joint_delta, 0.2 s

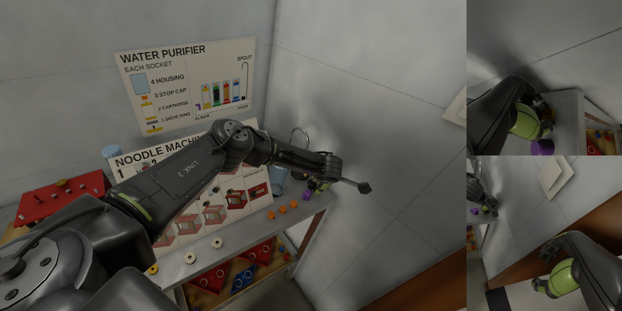R joints 128 68 -95 119 92 -82 42, 423 -260 1181, 0 0 -100, 98 18 0, 34, tips 15 22 125, 24 72 126, 7 71 125, -10 40 66, -22 39 59. L joints 84 7 -115 58 58 -51 72, 650 46 836, 0 8 -100, -100 -1 0, 10, tips 15 -28 124, 15 -62 125, 6 -44 68, -10 -40 61, -21 -39 55. Torso joints 432. Base. Head 34 41. Camera 94 44 1409, 62 42 -66, 55 -83 0

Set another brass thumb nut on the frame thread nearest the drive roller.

R500500500500500500500501t500499500m500500500r500500501l501499500 L500500500500500500500490t502483495i503517494m500500498r500499497l500500498 E499500
